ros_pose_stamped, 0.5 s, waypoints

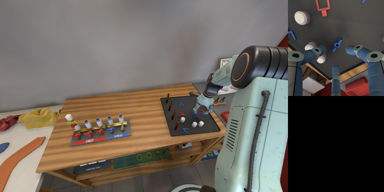R 445 -266 944, -1 2 -100, 31 -95 -2, 48, tips 0 -32 146, 28 16 147, -28 16 146. Base. Head -11 45. Camera 50 194 1561, 69 -13 -71, -18 -98 0
pose: {position: {x: 0.4453, y: -0.2656, z: 0.9440}, orientation: {x: -0.987, y: -0.159, z: 0.005, w: 0.009}}
gripper: {position: 0.0480}
thumb: {thumb_x: 0.0000, thumb_y: -0.0317, thumb_z: 0.1464}
index: {index_x: 0.0278, index_y: 0.0162, index_z: 0.1469}
middle: {middle_x: -0.0279, middle_y: 0.0161, middle_z: 0.1464}
base: {forward: 0.0000, left: 0.0000, turn_left: 0.000}
head: {pan: -0.184, tilt: 0.787}

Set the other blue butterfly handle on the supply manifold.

pose: {position: {x: 0.4462, y: -0.2706, z: 0.9264}, orientation: {x: -0.990, y: -0.142, z: 0.002, w: 0.004}}
thumb: {thumb_x: 0.0000, thumb_y: -0.0318, thumb_z: 0.1464}
index: {index_x: 0.0275, index_y: 0.0165, index_z: 0.1468}
middle: {middle_x: -0.0282, middle_y: 0.0158, middle_z: 0.1463}
base: {forward: 0.0001, left: 0.0001, turn_left: 0.000}
